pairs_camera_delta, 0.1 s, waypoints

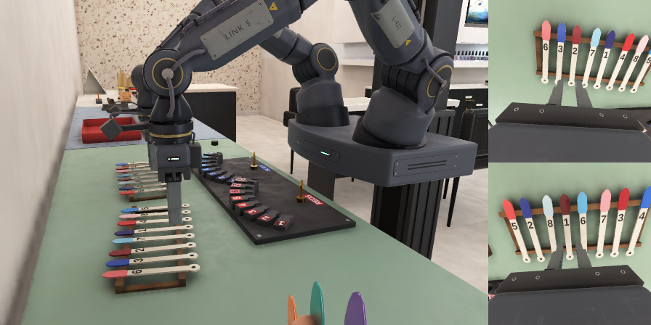R -241 4 1002, -1 96 27, -36 -26 90, 24. L -113 82 614, -1 96 28, -23 -27 93, 24. Base. Camera 330, 1 -96 -27

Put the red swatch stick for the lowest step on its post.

R: position x=+1 y=+3 z=+1 rotation rx=+0.0 ry=-0.5 rz=-0.1 grip=-1 | L: position x=-8 y=+11 z=+9 rotation rx=+0.0 ry=-3.0 rz=-0.7 | base forward=+0 left=+1 turn_left=+0.0
